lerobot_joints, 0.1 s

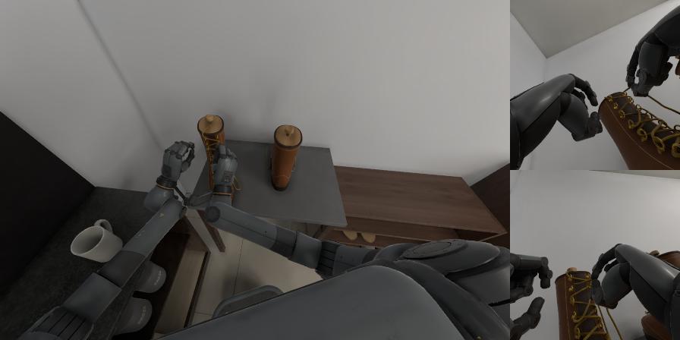R joints 15 10 -49 98 80 73 -49, 592 -13 217, 100 7 1, 4 -59 81, 0, tips 17 38 108, 24 51 109, 6 45 65, -13 42 58. L joints 18 32 -40 85 26 48 5, 628 73 215, 76 -65 1, 7 7 -99, 3, tips 17 -32 108, 25 -60 108, 6 -44 75, -13 -40 67. Torso joints 634. Base. Camera 125 -21 630, 62 -17 -76, -27 -96 0
{"right_j1.pos": 14.9, "right_j2.pos": 9.8, "right_j3.pos": -49.5, "right_j4.pos": 98.3, "right_j5.pos": 79.8, "right_j6.pos": 72.8, "right_j7.pos": -48.6, "right_grip.pos": 0, "right_thumb_x.pos": 17.4, "right_thumb_y.pos": 37.7, "right_thumb_z.pos": 108.0, "right_index_x.pos": 24.3, "right_index_y.pos": 51.4, "right_index_z.pos": 109.4, "right_middle_x.pos": 5.6, "right_middle_y.pos": 44.7, "right_middle_z.pos": 65.4, "right_ring_x.pos": -13.5, "right_ring_y.pos": 42.1, "right_ring_z.pos": 58.0, "left_j1.pos": 17.7, "left_j2.pos": 31.6, "left_j3.pos": -40.3, "left_j4.pos": 85.0, "left_j5.pos": 25.8, "left_j6.pos": 48.2, "left_j7.pos": 5.3, "left_grip.pos": 3, "left_thumb_x.pos": 17.0, "left_thumb_y.pos": -32.5, "left_thumb_z.pos": 107.7, "left_index_x.pos": 25.1, "left_index_y.pos": -59.8, "left_index_z.pos": 108.5, "left_middle_x.pos": 5.6, "left_middle_y.pos": -43.6, "left_middle_z.pos": 75.0, "left_ring_x.pos": -13.1, "left_ring_y.pos": -40.0, "left_ring_z.pos": 66.5, "t1.pos": 634.2, "forward.pos": 0.0, "left.pos": 0.0, "turn_left.pos": 0.0}

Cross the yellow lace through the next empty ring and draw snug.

{"right_j1.pos": 15.6, "right_j2.pos": 9.3, "right_j3.pos": -49.3, "right_j4.pos": 100.9, "right_j5.pos": 85.8, "right_j6.pos": 75.5, "right_j7.pos": -56.8, "right_grip.pos": 0, "right_thumb_x.pos": 18.3, "right_thumb_y.pos": 43.1, "right_thumb_z.pos": 105.2, "right_index_x.pos": 24.3, "right_index_y.pos": 46.2, "right_index_z.pos": 106.4, "right_middle_x.pos": 5.6, "right_middle_y.pos": 44.3, "right_middle_z.pos": 65.4, "right_ring_x.pos": -13.3, "right_ring_y.pos": 42.1, "right_ring_z.pos": 57.9, "left_j1.pos": 17.7, "left_j2.pos": 31.6, "left_j3.pos": -40.3, "left_j4.pos": 85.0, "left_j5.pos": 25.8, "left_j6.pos": 48.3, "left_j7.pos": 5.3, "left_grip.pos": 3, "left_thumb_x.pos": 17.0, "left_thumb_y.pos": -31.7, "left_thumb_z.pos": 107.5, "left_index_x.pos": 25.2, "left_index_y.pos": -59.7, "left_index_z.pos": 108.5, "left_middle_x.pos": 5.6, "left_middle_y.pos": -43.4, "left_middle_z.pos": 74.2, "left_ring_x.pos": -13.3, "left_ring_y.pos": -40.0, "left_ring_z.pos": 66.3, "t1.pos": 634.5, "forward.pos": 0.0, "left.pos": 0.0, "turn_left.pos": 0.0}
